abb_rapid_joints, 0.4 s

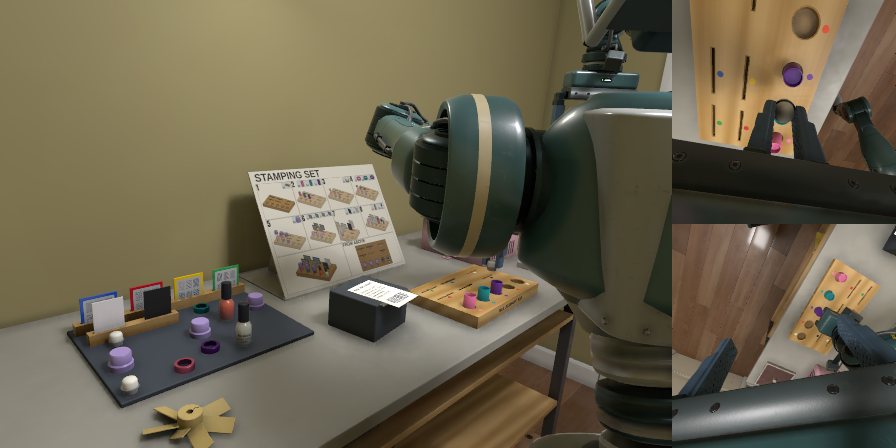R joints 132 23 -101 89 -52 97 -115, 411 -69 379, 0 0 -100, 0 100 0, 110. L joints 98 15 -107 78 -79 77 21, 514 45 108, 0 1 -100, -63 -77 -1, 19. Torso joints 371. Base. Camera -482 317 414, 97 8 -24, 9 -99 5
T_ROB_R: MoveAbsJ [132.0,22.7,-101.3,89.2,-51.7,96.6,-115.1], vmax, fine, tool0;
T_ROB_R: g_MoveTo 110.0;
T_ROB_L: MoveAbsJ [97.6,14.7,-107.3,77.7,-79.4,77.1,21.3], vmax, fine, tool0;
T_ROB_L: g_MoveTo 19.5;
Set_torso [371.2];
Set_base [0.0,0.0,0.0];

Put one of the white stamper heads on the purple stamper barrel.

T_ROB_R: MoveAbsJ [132.0,22.7,-101.3,89.3,-51.7,96.6,-115.1], vmax, fine, tool0;
T_ROB_L: MoveAbsJ [94.6,10.3,-107.5,71.2,-80.5,75.4,19.6], vmax, fine, tool0;
T_ROB_L: g_MoveTo 17.2;
Set_base [-0.1,0.0,0.0];
